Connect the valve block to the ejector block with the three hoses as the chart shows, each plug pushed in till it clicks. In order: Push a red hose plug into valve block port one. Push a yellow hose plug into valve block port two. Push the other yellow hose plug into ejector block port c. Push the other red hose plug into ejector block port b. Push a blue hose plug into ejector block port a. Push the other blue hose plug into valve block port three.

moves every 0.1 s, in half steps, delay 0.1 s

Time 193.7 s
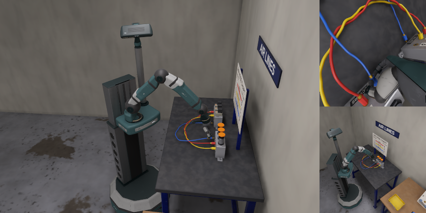C532 R576785592523571433522563575004t518532607i519558607m506545562e495672622

hold
R501502501
R501506501
R503506500
R504502499
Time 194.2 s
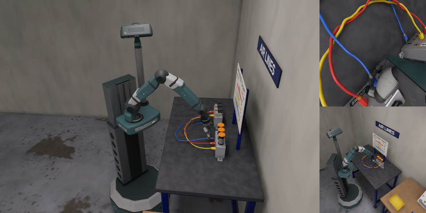C532 R577786592523571433522563575004t518533607i520558607m506545563e496672622

R506500500
R506500500
R504500499
R504500499
R504498499
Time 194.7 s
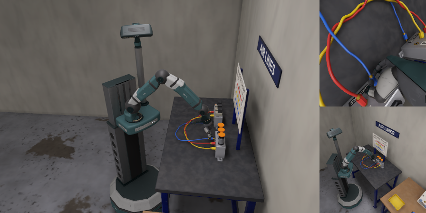C532 R578786592523571433522563575004t518533607i520558607m506545563e497673622

R506498500
hold
hold
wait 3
R501498499t500507496
R501496499t500508496
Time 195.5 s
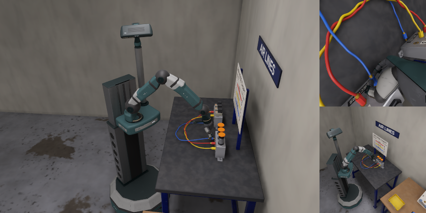C532 R579785592523571433522563575004t519533607i520558607m506545563e497674622

R503496497i501490494
R503496497t501510495i502488493
Rt501513493i502486491
Rt502515491i501484489
R500502500t502518490i497484489
